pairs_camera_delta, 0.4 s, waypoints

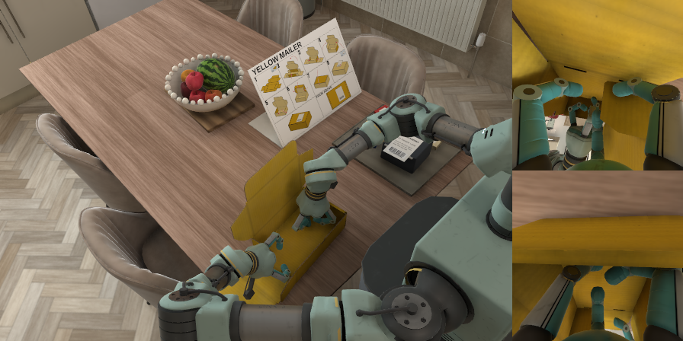R 157 160 1319, -4 66 75, 27 73 -62, 10, tips 0 1 145, 17 10 108, -16 9 108. L 62 246 1236, 52 9 85, -83 30 48, 48, tips 0 32 133, 27 -16 133, -27 -16 133. Base. Camera 1127, -9 -65 -75

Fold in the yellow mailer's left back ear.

R: position x=+4 y=+11 z=+12 rotation rx=-0.1 ry=+0.3 rz=-0.2 grip=+17 thumb thumb_x=+0 thumb_y=-27 thumb_z=+11 index index_x=+0 index_y=+0 index_z=+0 middle middle_x=+0 middle_y=+0 middle_z=+0 | L: position x=+17 y=-36 z=+30 rotation rx=-2.6 ry=-13.2 rz=-17.8 grip=+1 thumb thumb_x=+0 thumb_y=+0 thumb_z=+0 index index_x=+0 index_y=+0 index_z=+0 middle middle_x=+0 middle_y=+0 middle_z=-1 | base forward=+0 left=+0 turn_left=+0.0
